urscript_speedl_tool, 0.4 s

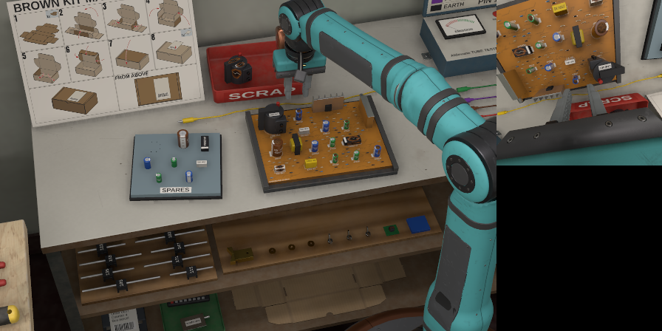R 120 1369 1341, -1 100 0, -98 -1 -19, 30. Camera 2287, 0 77 63, 100 -1 0

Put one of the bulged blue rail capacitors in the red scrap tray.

speedl(in_tool([-0.002, -0.011, 0.003, 0.00, 0.00, 0.00]), a=5)
rq_move(194)
